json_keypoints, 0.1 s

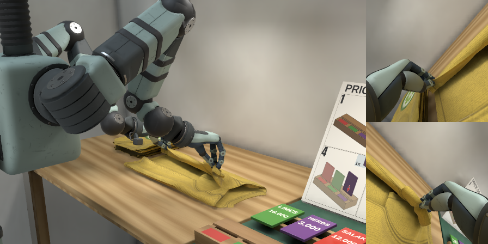R 470 -130 67, 33 -7 -94, 92 -20 33, 0, tips 12 35 105, 19 43 106, 3 44 106, -11 38 102. L 534 162 42, 51 0 -86, -86 2 -51, 0, tips 13 -34 104, 19 -42 106, 3 -39 106, -11 -38 102. Base. Camera -318 -1037 465, 59 77 -23, 78 -62 -5
{"right": {"points": [431.3, -122.1, 180.5, 461.2, -128.1, 64.0, 479.6, -132.1, 70.6], "thumb": [11.7, 35.0, 105.4], "index": [18.6, 43.4, 105.9], "middle": [2.9, 44.4, 105.9], "ring": [-10.7, 38.3, 102.4]}, "left": {"points": [472.8, 162.7, 145.4, 525.4, 162.4, 37.1, 542.6, 162.0, 47.3], "thumb": [12.7, -34.0, 104.1], "index": [18.6, -42.3, 105.6], "middle": [2.9, -39.4, 105.7], "ring": [-10.6, -38.4, 102.4]}, "base": [0.0, 0.0, 0.000]}

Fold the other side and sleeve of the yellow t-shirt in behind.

{"right": {"points": [423.1, -119.7, 171.6, 454.1, -127.1, 55.5, 472.2, -131.8, 62.4], "thumb": [18.7, 76.0, 80.0], "index": [14.5, 17.9, 92.1], "middle": [4.3, 31.4, 98.7], "ring": [-10.7, 38.4, 102.4]}, "left": {"points": [468.5, 161.6, 139.9, 524.4, 161.2, 33.3, 541.3, 160.9, 44.0], "thumb": [18.4, -69.8, 81.3], "index": [14.3, -17.4, 91.6], "middle": [4.9, -27.0, 98.5]}, "base": [-0.1, 0.0, 0.000]}
